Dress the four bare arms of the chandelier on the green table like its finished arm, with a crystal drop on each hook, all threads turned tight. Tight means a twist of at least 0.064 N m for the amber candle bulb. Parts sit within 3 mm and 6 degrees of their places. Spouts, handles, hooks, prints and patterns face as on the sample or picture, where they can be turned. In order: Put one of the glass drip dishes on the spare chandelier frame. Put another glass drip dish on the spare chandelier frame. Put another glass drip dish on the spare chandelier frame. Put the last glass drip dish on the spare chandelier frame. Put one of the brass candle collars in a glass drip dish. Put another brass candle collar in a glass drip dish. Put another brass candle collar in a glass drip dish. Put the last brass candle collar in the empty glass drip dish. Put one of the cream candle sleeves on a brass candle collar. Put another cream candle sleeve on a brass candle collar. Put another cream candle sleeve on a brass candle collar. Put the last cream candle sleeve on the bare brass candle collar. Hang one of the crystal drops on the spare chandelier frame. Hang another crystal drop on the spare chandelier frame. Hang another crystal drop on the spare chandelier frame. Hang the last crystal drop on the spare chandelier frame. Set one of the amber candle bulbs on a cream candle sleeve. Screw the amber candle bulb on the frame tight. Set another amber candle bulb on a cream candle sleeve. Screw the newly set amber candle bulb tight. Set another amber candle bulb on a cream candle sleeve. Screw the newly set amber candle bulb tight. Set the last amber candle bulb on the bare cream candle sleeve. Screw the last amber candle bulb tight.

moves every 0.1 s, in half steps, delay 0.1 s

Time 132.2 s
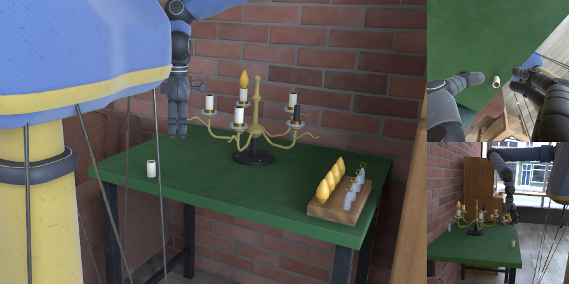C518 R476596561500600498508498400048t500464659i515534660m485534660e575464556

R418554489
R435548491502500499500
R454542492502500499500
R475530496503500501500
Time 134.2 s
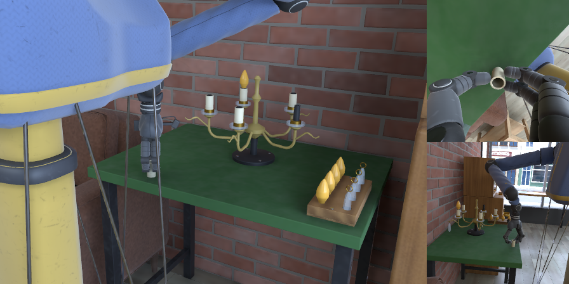C518 R459623560500600500508500400022t500476659i515519660m485520660e556490566

Rt500499500i500495500m500500499
Ri500495500m500500499
Rt500499499i500498500
Rt500504498i500500499m500497499
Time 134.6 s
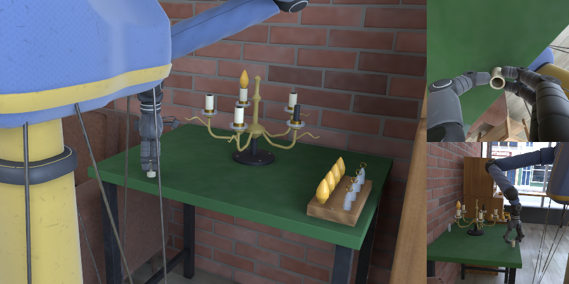C518 R459623560500600500508500400019t500475659i515514660m485519660e556490566

Rt500506498i500499499m500496499
Ri500499499
R497496499i500498499
R497486499
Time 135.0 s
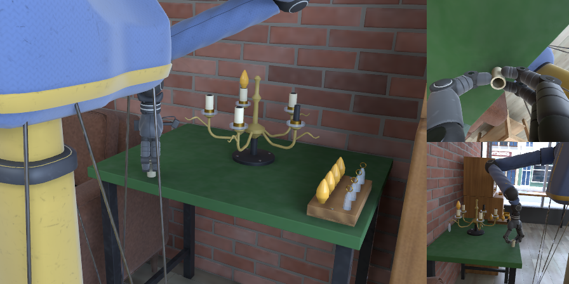C518 R459622560500600500508500400017t500478658i515515660m485518660e556490566

R497470499m500496498
R503444501m500495498
R512422500t500504499i500497499
R533408506m500494498
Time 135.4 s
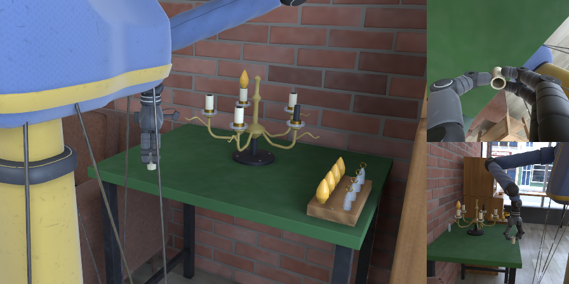C518 R460614560500600501508501400016t500478659i515515660m485518660e557486566

R553406509t500505498e559408474
R570410511i500497498m500494497
R577414510
R580418512
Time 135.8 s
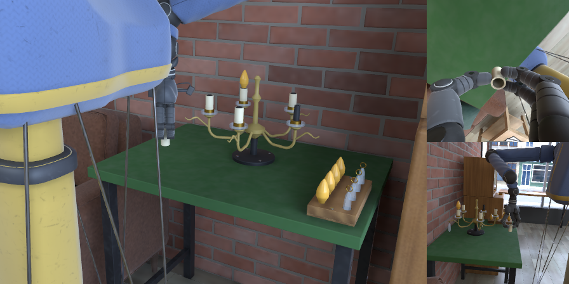C518 R472595562500600501508501400016t500478659i515514660m485518661e568468562

R581418514
R581422514
R583424513e569424419
R588430513e565426415
